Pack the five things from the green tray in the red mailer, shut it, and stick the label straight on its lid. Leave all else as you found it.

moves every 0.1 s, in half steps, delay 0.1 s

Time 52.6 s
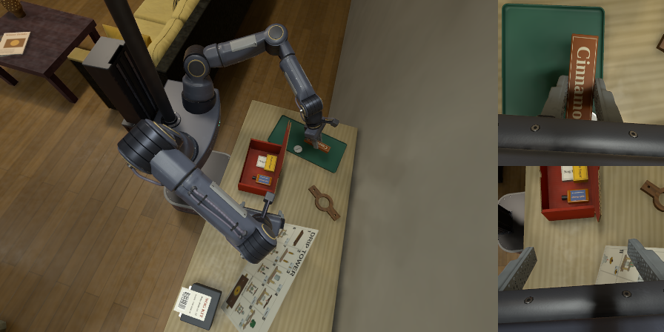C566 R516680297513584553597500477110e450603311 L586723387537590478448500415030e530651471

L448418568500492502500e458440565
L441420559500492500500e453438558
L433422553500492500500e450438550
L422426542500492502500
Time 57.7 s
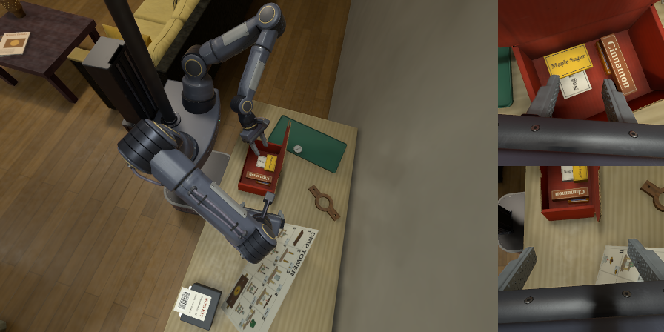C566 R516680297513584553597500477110e450603311 L523722377538582457433492426051e522631466

L513502555489534493500
L516504553489534493500
L518504552489536491500
L524506552489536491500
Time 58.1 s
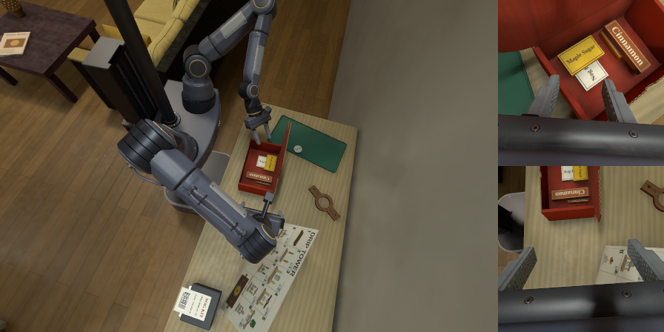C566 R516680297513584553597500477110e450603311 L525723387531577444418492444051e517631482

L530512553491536491500
L536516545491536493500
L541516538489536493500
L546516528489534493500
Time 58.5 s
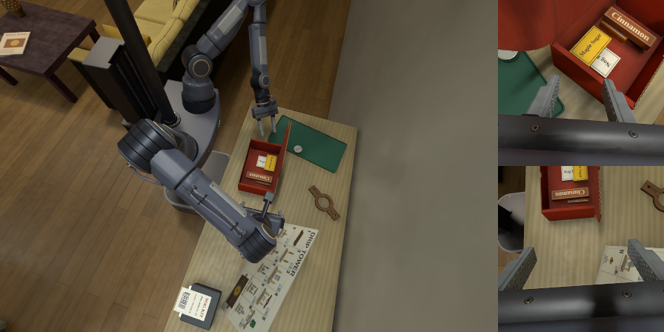C566 R516680297513584553597500477110e450603311 L533726398517570430404494471051e509631494

L550518520489534491500
L559518509489536491500
L570518502491534493500
L583516491494522496500
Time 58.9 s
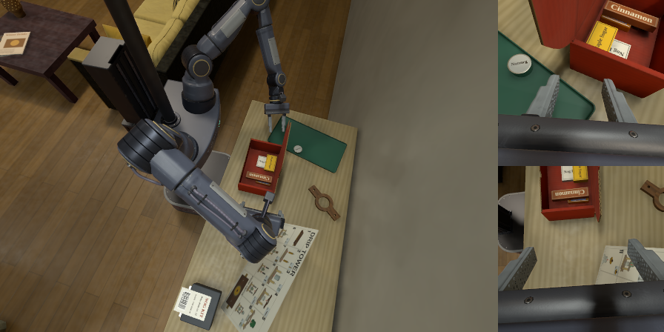C566 R516680297513584553597500477110e450603311 L545730402502563422400499497051e515637491

L598516484
L602512476
L597510472
L562506481
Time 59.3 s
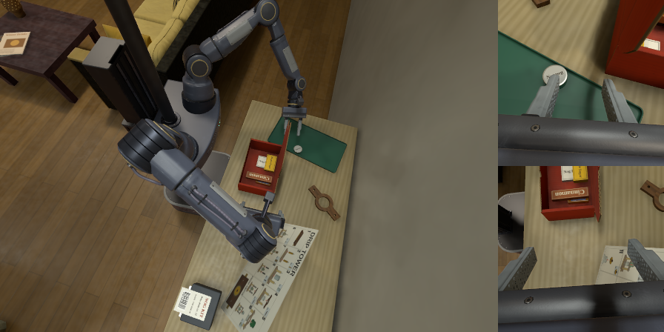C566 R516680297513584553597500477110e450603311 L566733398497562421400500504051e525644481

hold
hold
hold
L500532480500498500500
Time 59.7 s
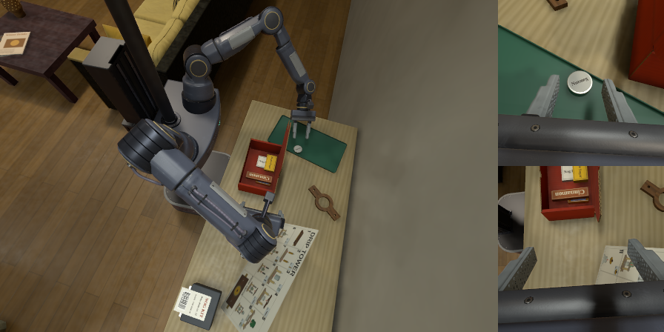C566 R516680297513584553597500477110e450603311 L571734397498562421400500503051e526646479

L499566460
L496574455
L497554470498498500497
L497532484
